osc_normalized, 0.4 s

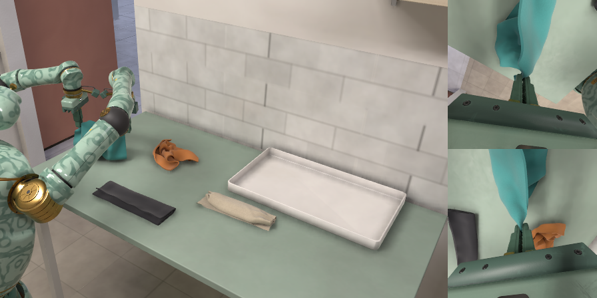R 661 -83 153, 6 3 -100, 88 46 7, 4. L 582 101 152, 4 1 -100, -95 -32 -4, 4. Base. Camera -431 -1242 972, 72 48 -50, 56 -83 2

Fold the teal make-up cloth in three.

[-0.131, -0.019, 0.326, 0.043, -0.087, -0.237, 0.93, 0.021, 0.046, 0.327, 0.027, -0.056, -0.160, 0.93, 0.000, 0.000, 0.000]
